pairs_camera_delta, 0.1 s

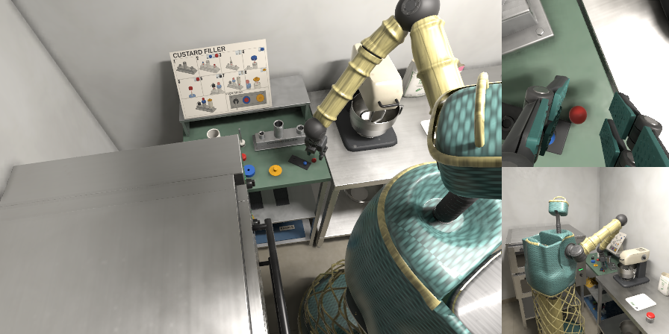R 294 -69 1403, 22 33 92, 85 40 -35, 45. Base. Camera 1213, -8 -56 -83

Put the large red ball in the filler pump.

position x=+1 y=+3 z=+5 | base forward=+0 left=+0 turn_left=+0.0
